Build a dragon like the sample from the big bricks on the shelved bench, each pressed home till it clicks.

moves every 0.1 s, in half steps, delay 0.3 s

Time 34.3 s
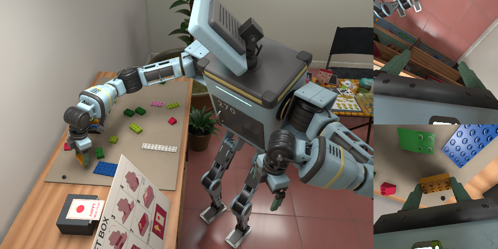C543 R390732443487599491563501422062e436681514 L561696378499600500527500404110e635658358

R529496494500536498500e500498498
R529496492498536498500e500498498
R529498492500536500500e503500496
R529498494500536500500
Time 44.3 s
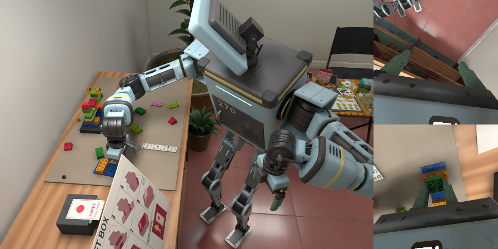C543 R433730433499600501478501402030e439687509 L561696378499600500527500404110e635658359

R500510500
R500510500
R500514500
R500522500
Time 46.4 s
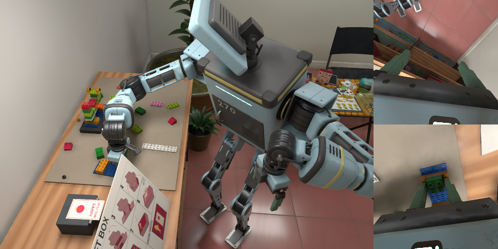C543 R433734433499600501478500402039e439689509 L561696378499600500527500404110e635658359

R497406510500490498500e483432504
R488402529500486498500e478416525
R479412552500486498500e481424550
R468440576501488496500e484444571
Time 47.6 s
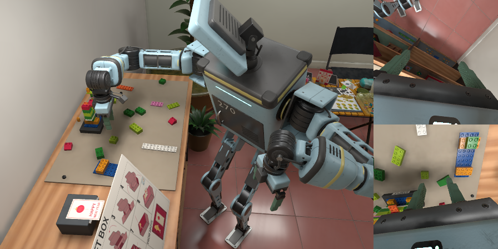C543 R419701468503600500501500400047e434667538 L561696378499600500527500404110e635658358

R458490599502488498500
R456490601500488498500
R456490601500486498500e525484556
R456490601502486498500
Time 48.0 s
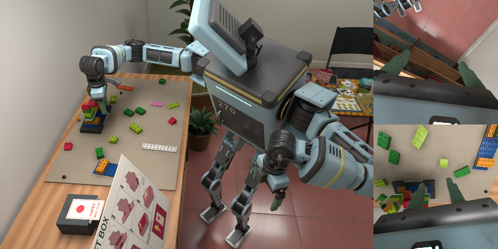C543 R408699492505600501513500401047e439666557 L561696378499600500527500404110e635658358

R456490599502486498500
R456490599500486498500
R456490599500488498500
R456490601502488498500
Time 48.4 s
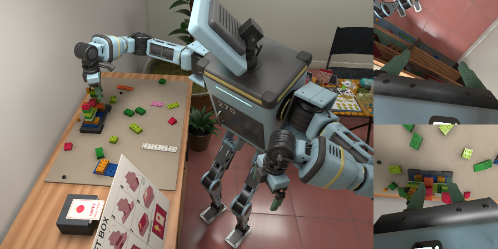C543 R400697511506600502522500402047e443664566 L561696378499600500527500404110e634658358

R458490601502486498500
R456490601502486498500
R456492601502486498500
R456502599502486498500
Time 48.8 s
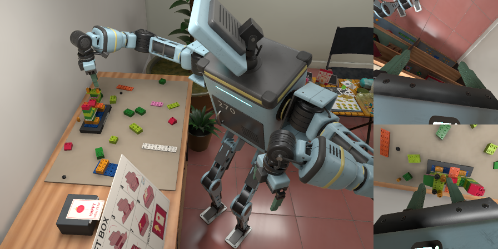C543 R391695533508600503531500405047e447663572 L561696378499600500527500404110e634658358

R459518593502486498500
R466550576502486498500
R475582553502486498500
R486602526502486500500
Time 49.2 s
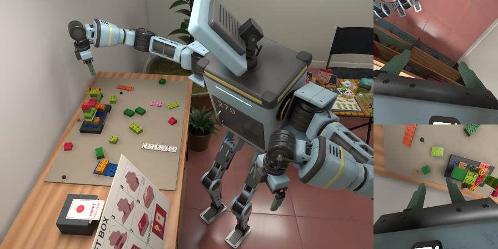C543 R382695555510599504541500409047e447662573 L561696378499600500527500404110e634658358

R497606510502486500500
R500602502502488498500
R500594500502488498500
R500574498500488500500
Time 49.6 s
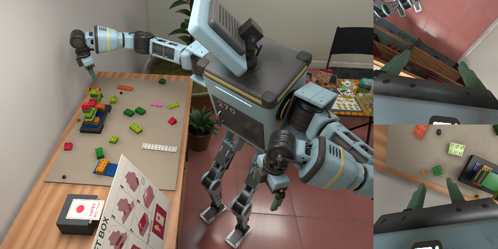C543 R377712565511599506550500413047e447665572 L561696378499600500527500404110e634658358

R500552500500490500500
R500526500
hold
hold
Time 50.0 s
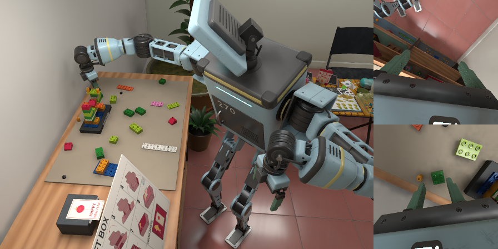C543 R377731565511599508558500418047e447669572 L561696378499600500527500404110e634658358

hold
R506508497500502500500
R511516495500504500500
R506520497
R502522498
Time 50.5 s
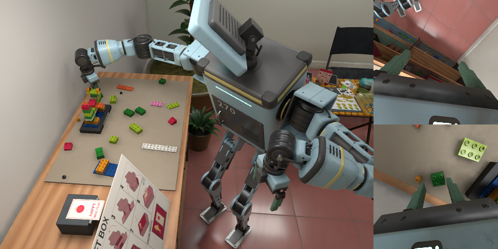C543 R377733565511599509559501419047e447670572 L561696378499600500527500404110e634658358

R500520498
R500516498
R500510500
R500506500
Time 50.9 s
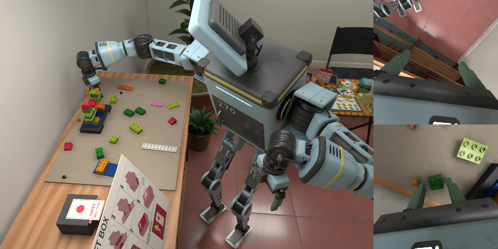C543 R379737564511599508557501418047e447670572 L561696378499600500527500404110e634658358

hold
hold
R500500500500500500473
hold
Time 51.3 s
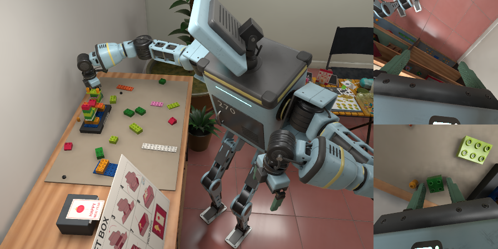C543 R379739564511599508557501418047e447671572 L561696378499600500527500404110e634658358

hold
hold
R500496500
R500474500
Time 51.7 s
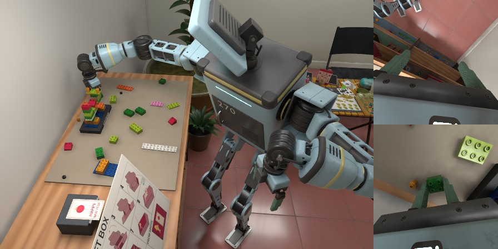C543 R379739564511599508557501418030e447671572 L561696378499600500527500404110e634658358

R498448500500502500500
R500420500500506500500
R500402500500510500500
R500392500500512500500
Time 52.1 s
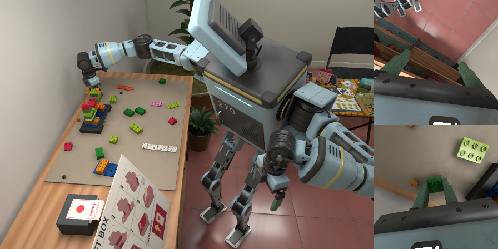C543 R379736564511599508557501418030e447671572 L561696378499600500527500404110e634658358

R501392494500514498500e493476491
R505394478500514498500
R510404459502514500500
R517430432502512500500
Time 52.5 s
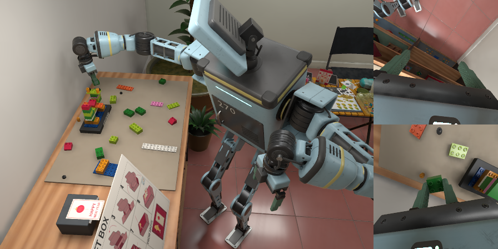C543 R379714564511599507551500414030e448667574 L561696378499600500527500404110e634658358

R522454408500512500500
R526474397500514498500e487492480
R527488393500514498500e487490478
R527494393498512500500
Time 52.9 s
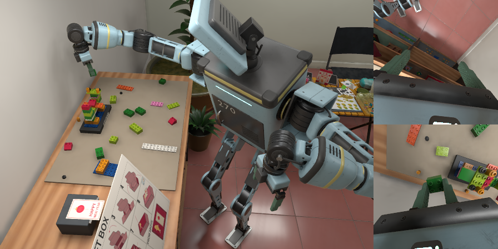C543 R381696553512599506542501409030e446663571 L561696378499600500527500404110e635658359

R527494391498512500500
R527494393498514500500
R527494393500514500500
R527494393500514500500
